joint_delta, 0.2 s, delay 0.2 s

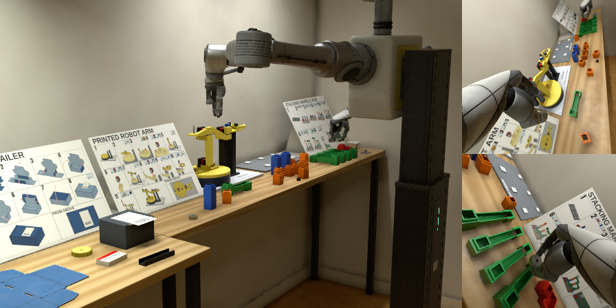R joints -1 89 -36 102 54 -17 11, 499 -626 98, 9 -23 -97, 92 38 -1, 10, tips 16 33 134, 17 72 135, 7 47 70, -11 45 61. L joints 49 92 -48 131 91 -47 5, 532 314 322, 0 0 -100, -67 74 0, 20, tips 16 -32 134, 25 -68 135, 7 -69 135, -11 -44 71. Torso joints 814. Base. Camera -758 2057 604, 57 -80 -20, -82 -58 0

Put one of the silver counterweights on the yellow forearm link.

R545461526628412365559490t501515496i502483495m500501498r500501499 L500500500500499500500501t500501500r500500499 B500500500
